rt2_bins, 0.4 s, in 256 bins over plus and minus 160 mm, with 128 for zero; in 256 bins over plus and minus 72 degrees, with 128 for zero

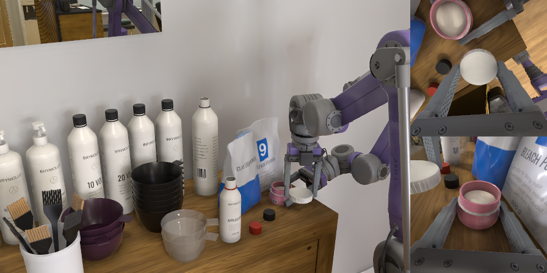R 465 33 15, 10 95 -29, 99 -11 0, 67. L 379 42 71, 0 0 -100, -55 -83 0, 63. Camera -344 776 649, 79 -48 -38, -52 -85 -2

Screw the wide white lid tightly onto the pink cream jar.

0 105 117 128 128 128 128 86 166 110 136 127 128 133 92
